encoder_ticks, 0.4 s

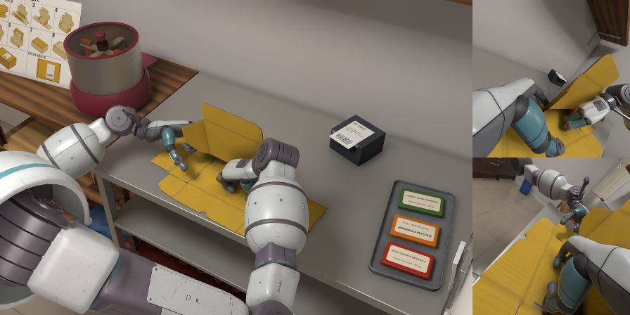R joints 57 38 -38 98 78 -74 -60, 679 -139 -2, 15 3 -99, -3 100 3, 18, tips 22 31 129, 26 85 131, 9 54 91. L joints 37 22 -16 102 77 -54 23, 678 17 65, -17 -90 -39, -98 19 -2, 57, tips 21 -6 154, 21 -112 155, 8 -54 93. Torso joints 473. Base. Camera -144 -808 1085, 58 48 -66, 63 -78 -2
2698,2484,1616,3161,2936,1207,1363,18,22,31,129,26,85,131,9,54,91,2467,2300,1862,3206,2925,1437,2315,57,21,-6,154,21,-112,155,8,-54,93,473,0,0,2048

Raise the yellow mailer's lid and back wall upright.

2694,2478,1612,3141,2937,1212,1346,25,24,26,133,25,89,135,9,54,91,2470,2300,1858,3200,2925,1432,2317,42,21,-6,154,21,-97,155,8,-54,92,472,0,0,2048
